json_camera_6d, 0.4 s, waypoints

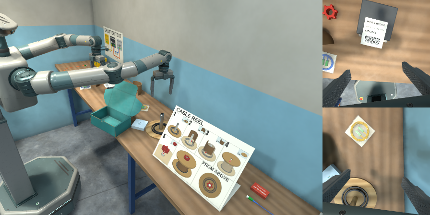R 1 -96 1313, -8 86 51, 90 -16 41, 128. L -486 -247 1475, -8 86 51, 77 38 -51, 128. Base. Camera 755, 8 -86 -51
{"right": {"position": [0.001, -0.096, 1.313], "rotation": [-0.430, -0.489, 0.759, 0.899, -0.160, 0.407], "gripper": 0.128}, "left": {"position": [-0.486, -0.247, 1.475], "rotation": [0.631, -0.350, 0.693, 0.772, 0.376, -0.513], "gripper": 0.128}, "base": [0.000, 0.000, 0.000]}

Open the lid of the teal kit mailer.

{"right": {"position": [-0.009, -0.095, 1.301], "rotation": [-0.470, -0.469, 0.747, 0.876, -0.143, 0.461], "gripper": 0.088}, "left": {"position": [-0.500, -0.253, 1.478], "rotation": [0.576, -0.384, 0.722, 0.813, 0.356, -0.460], "gripper": 0.128}, "base": [0.000, 0.000, 0.000]}
